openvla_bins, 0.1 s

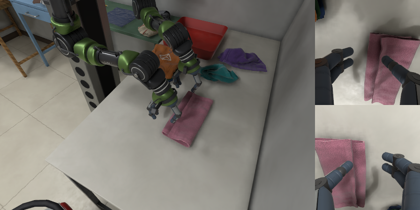R 25 47 728, 0 65 76, -92 -30 26, 55, tips 0 -37 145, 12 35 146, -12 35 147. L 128 -84 840, 0 65 76, 86 39 -33, 53, tips 0 36 146, 12 -34 147, -12 -34 147. Base. Camera 659, 0 -65 -76

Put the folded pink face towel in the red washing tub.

134 128 128 129 127 126 133 128 128 128 128 128 128 128 128 128 132 131 126 128 128 128 134 128 128 128 128 128 128 128 128 128 128 128 128
